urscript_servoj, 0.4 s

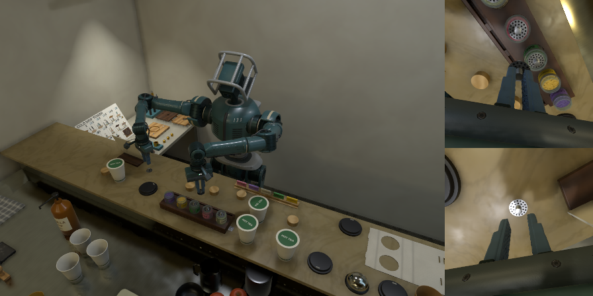R joints 118 73 -115 112 -82 90 -122, 397 -356 71, -1 0 -100, -35 -94 0, 26. L joints 112 15 -103 67 -67 93 -87, 538 75 159, -2 0 -100, 69 -73 -1, 11. Torso joints 503. Base. Camera 1340 615 1063, -72 -38 -58, -46 89 -2
servoj([2.0568, 1.2799, -2.0005, 1.9580, -1.4258, 1.5639, -2.1366]) # right
rq_move(196) # right
servoj([1.9570, 0.2632, -1.8037, 1.1666, -1.1678, 1.6178, -1.5185]) # left
rq_move(230) # left
set_torso([0.503])
set_base([0.000, 0.000, 0.0000])

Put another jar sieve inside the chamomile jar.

servoj([2.0571, 1.2769, -1.9998, 1.9578, -1.4250, 1.5640, -2.1342]) # right
servoj([1.8894, -0.0357, -1.8154, 0.8381, -1.1616, 1.6042, -1.5955]) # left
rq_move(255) # left
